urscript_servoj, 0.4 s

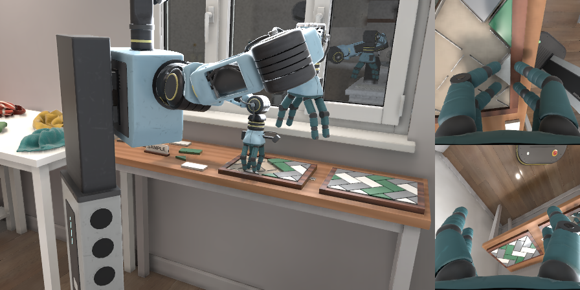R joints -10 106 29 126 114 -95 -48, 353 -313 274, 0 0 -100, 0 100 0, 112, tips 19 -66 131, 19 66 131, -19 66 131, -19 -66 131. L joints 83 19 -101 82 -87 75 -87, 467 30 41, -12 -7 -99, -85 -51 14, 18, tips 19 17 131, 19 -17 131, -19 -17 131, -19 17 131. Torso joints 687. Base. Camera -346 -1018 506, 51 81 -28, 85 -53 3
servoj([-0.1709, 1.8506, 0.5002, 2.1985, 1.9831, -1.6574, -0.8303]) # right
rq_move(0) # right
set_thumb([0.019, -0.066, 0.131]) # right
set_index([0.019, 0.066, 0.131]) # right
set_middle([-0.019, 0.066, 0.131]) # right
set_ring([-0.019, -0.066, 0.131]) # right
servoj([1.4412, 0.3338, -1.7543, 1.4271, -1.5237, 1.3177, -1.5136]) # left
rq_move(213) # left
set_thumb([0.019, 0.017, 0.131]) # left
set_index([0.019, -0.017, 0.131]) # left
set_middle([-0.019, -0.017, 0.131]) # left
set_ring([-0.019, 0.017, 0.131]) # left
set_torso([0.687])
set_base([0.000, 0.000, 0.0000])

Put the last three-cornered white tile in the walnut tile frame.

servoj([-0.1705, 1.8514, 0.5009, 2.1997, 1.9840, -1.6572, -0.8288]) # right
servoj([1.5207, 0.6379, -1.7589, 1.7751, -1.5368, 1.3470, -1.0941]) # left
rq_move(214) # left
set_base([0.000, 0.000, 0.0001])
